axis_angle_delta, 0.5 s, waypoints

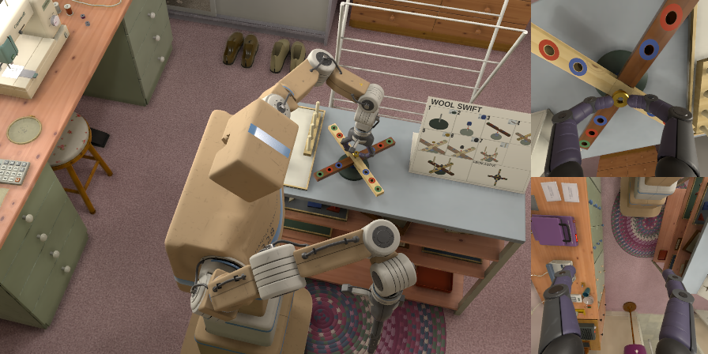R 390 -242 555, 3 0 -100, 0 100 0, 126, tips 0 -74 146, 0 74 147. L 299 519 85, -1 1 -100, -97 25 1, 17, tips 0 18 130, 0 -15 130. Base. Camera 246 -703 1793, -12 52 -84, 97 23 0

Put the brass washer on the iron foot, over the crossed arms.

right position: 0.0 0.0 0.0; rotation: 1.00 -0.09 0.02 0.1; thumb: 0.0 0.0 0.0; index: 0.0 0.0 0.0
left position: 0.0 0.0 -1.2; rotation: -0.17 -0.88 -0.44 0.1; gripper: 0.2; thumb: 0.0 -0.6 -0.3; index: 0.0 1.0 -0.5
